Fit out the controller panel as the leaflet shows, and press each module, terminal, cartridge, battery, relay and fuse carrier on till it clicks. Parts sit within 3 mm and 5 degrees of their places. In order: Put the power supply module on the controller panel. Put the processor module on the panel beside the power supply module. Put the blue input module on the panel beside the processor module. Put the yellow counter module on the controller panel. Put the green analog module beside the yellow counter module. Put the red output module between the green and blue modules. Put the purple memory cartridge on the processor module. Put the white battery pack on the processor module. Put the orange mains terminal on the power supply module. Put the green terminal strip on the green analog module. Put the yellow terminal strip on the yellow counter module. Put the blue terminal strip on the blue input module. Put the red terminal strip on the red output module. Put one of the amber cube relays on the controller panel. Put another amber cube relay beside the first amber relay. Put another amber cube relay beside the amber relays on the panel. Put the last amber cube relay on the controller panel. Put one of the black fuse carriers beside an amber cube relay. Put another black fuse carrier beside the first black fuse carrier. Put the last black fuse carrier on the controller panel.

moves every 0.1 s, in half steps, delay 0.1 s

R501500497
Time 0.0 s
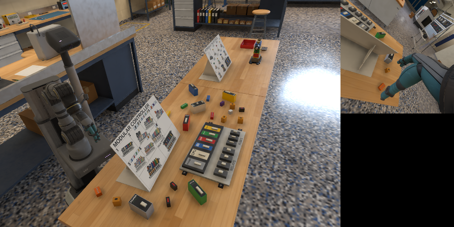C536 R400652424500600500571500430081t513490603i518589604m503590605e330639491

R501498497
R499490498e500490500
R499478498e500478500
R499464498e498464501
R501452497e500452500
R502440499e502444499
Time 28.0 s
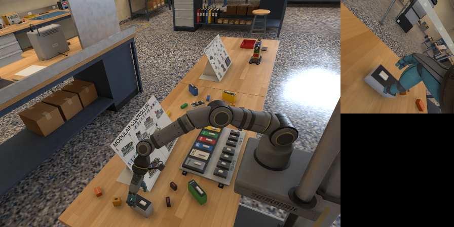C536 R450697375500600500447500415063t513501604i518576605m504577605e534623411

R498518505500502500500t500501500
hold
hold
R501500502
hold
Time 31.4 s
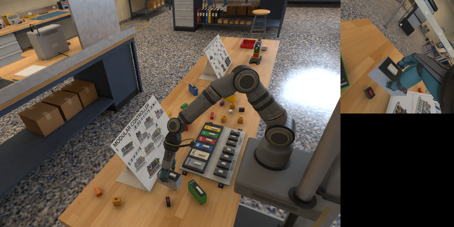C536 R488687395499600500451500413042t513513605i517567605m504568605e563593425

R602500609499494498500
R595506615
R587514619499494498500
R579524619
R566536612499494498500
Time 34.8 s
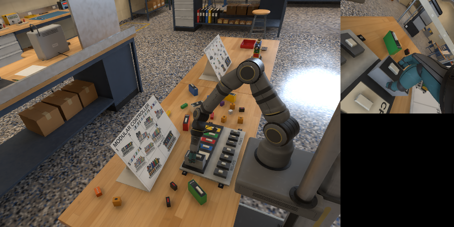C536 R514705430498600501456500410042t513512604i517566605m503566604e567596440

Ri500477495
hold
hold
R498510501
R498500501t502529493i499483497m500491499
R498496501t501510499i500494500m500497500
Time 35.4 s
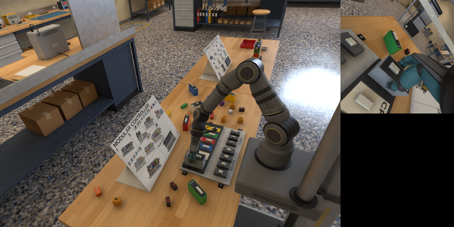C536 R514706430499600501456500410042t513512604i518566605m504567605e567596440

Rt500499500i500501500m500500499
Rt500499500i500501500m500501500
Rt500499500i500502500m500502500
Rt500499500i500502500m500502500
Rt500495500i500505500m500505500
Rt499496500i500504500m500504500
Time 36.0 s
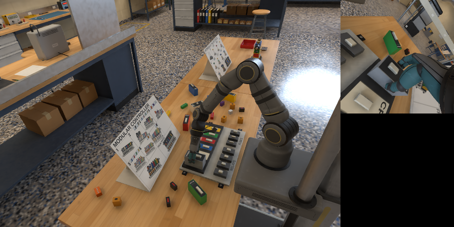C536 R513705430499600501456501410048t513508604i518569605m504569605e568596439

Rt499498500i500502500m500501500
Rt500501500
R500496500t500498500i499503500m500503500
R500468500t500496500i499505500m500505500
R500440504500502500500
R504424525500516500500t500498500
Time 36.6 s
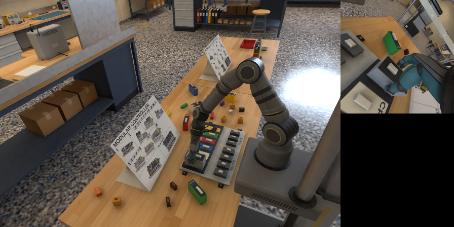C536 R513702430499600501456501410061t513503604i517576605m503576605e569594438

R507426548498532501500
R511440573497544499500
R514456590497552499500
R515470601499554498500
R515478605500554500500
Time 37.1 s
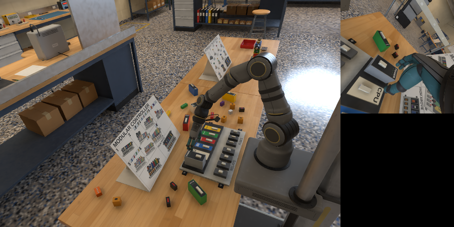C536 R515690443499600501434500425062t513502604i517577605m503576605e577589433

R516484607500554500500
R517486609500554500500
R514488608500554500500
R515490610500554500500
R515492610500554500500
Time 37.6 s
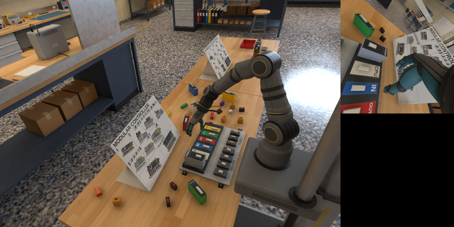C536 R517688461500600501414500450062t513502604i517577605m503576605e579589435

R517494609500554500500
R516494607502556499500
R516496607502556499500
R516498607500554500500
R515498610500554500500
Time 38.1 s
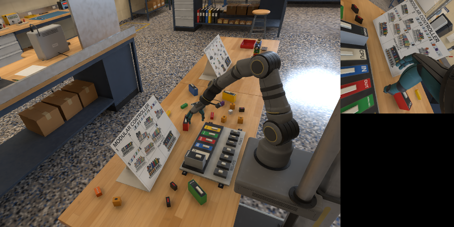C536 R520687484501600500401501488062t513502604i517577605m504576605e580591440

R515500610501554502500
R515500610503554501500
R516502607503554501500
R516502607502554499500
R516502607500556500500
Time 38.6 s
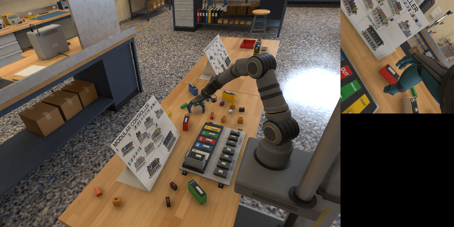C536 R523687503500600500402500520062t513502604i517577605m504576605e579594444

R514504608500556500500
R514506608500556500500
R514508608501554502500
R514508608503554501500
R516510607503554501500
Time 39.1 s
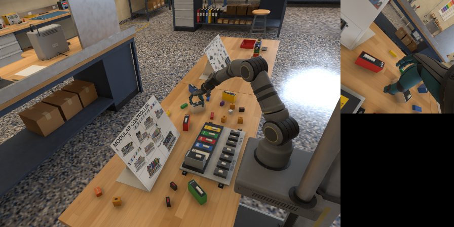C536 R525688526500600499418501557062t513502604i517577605m504576605e574601451

R515514605502554499500
R515518605500554500500
R514522603502554499500
R512530600502554499500
R509544581502546499500
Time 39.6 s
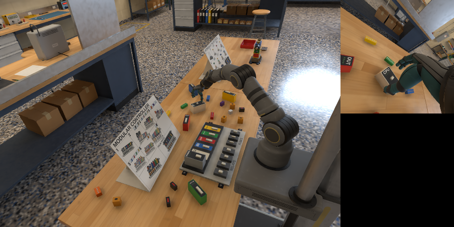C536 R528692546500600499443501582062t513502604i517577605m504576605e565614457

R506556558503536501500
R501548531503522501500
R501530515
hold
R501504502500502500500
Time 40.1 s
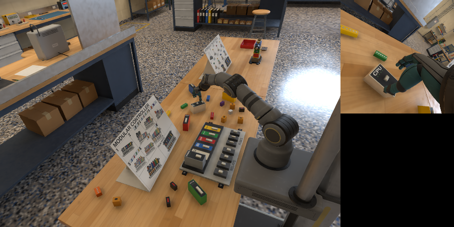C536 R529699553500600500457500590062t513502604i517577605m504576605e562624460

R500500500
hold
hold
R503522496
R505544493
R507558492
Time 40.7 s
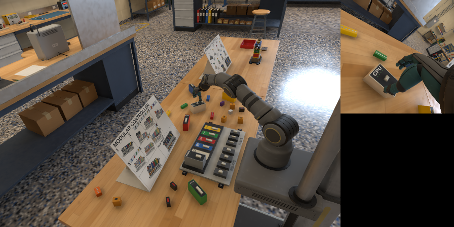C536 R529700553500600500458500591062t513502604i517577605m504576605e561625460

R504554495t500503500i500496500m500497500
R503538496t500509500i500490500m500491500
R499526498t500503500i500497500m500499500
Rt500512500i500493500m500496500
R500506500t500503500i500499500m500496500
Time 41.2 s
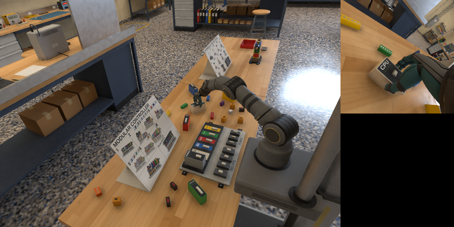C536 R530709552500600500458500591051t513507605i517571605m504571605e562628462

Rt500504500
Rt500499500i500499500m500500501
Rt501511499i500492500m500498500
Rt501521496i500485499m500494499
Rt502527493i500482497m500491498
hold
R501494497t502527493i499480496m500490498
R502474490500506500500
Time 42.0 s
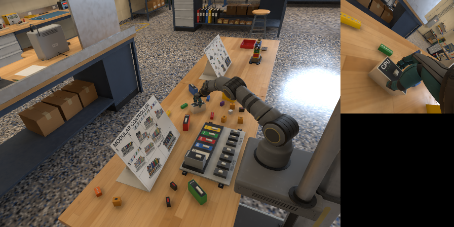C536 R530710552500600500458500591042t513514604i518568605m504569605e562628462

R505448475502514499500
R512434442502526499500e465418433
R520434406500536500500e454402404
R523446377500544500500
R524456361500548500500
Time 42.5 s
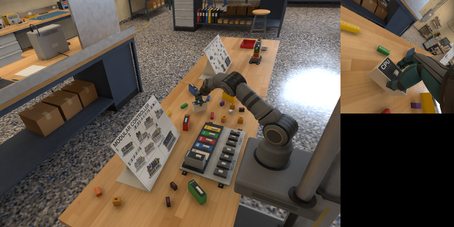C536 R532700541500600500473500596042t513513605i517568605m503568605e556614450

R520466354499550498500
R517474348499550498500
R510478348499552498500
R506480348499552498500
R497482348499552498500
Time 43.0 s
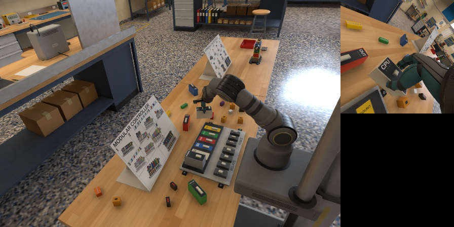C536 R535696515500600500502500600042t513513605i517568605m503568605e547607427

R491484349500550500500
R484486350502550499500
R478488351502550499500e494576329
R472490352501542497500e514572341
R466492353499532498500e532560359
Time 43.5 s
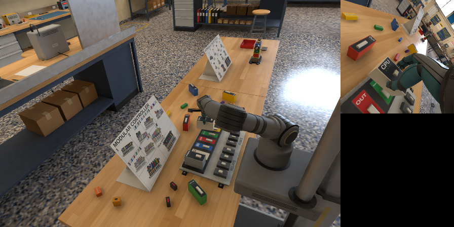C536 R533694486500600500534500594042t513513605i517568605m503568605e540615393

R459494354
R456498356t501527492
R451500361
R450506370
R457518396
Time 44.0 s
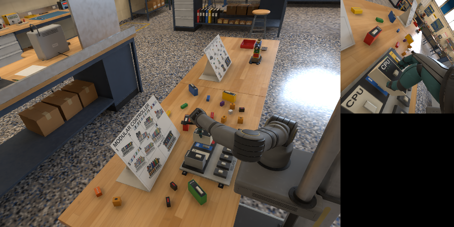C536 R525693456500600500544500590042t512513604i517568605m503568605e552625365

R467528425
R482526457
R492516480
R496506493500500500500
hold
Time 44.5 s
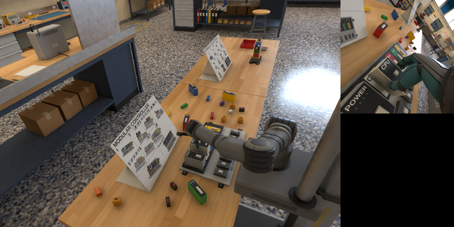C536 R521697446501600500544500590042t512513604i517568605m503568605e555628361

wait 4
R500498504
hold
hold
hold
R503510501
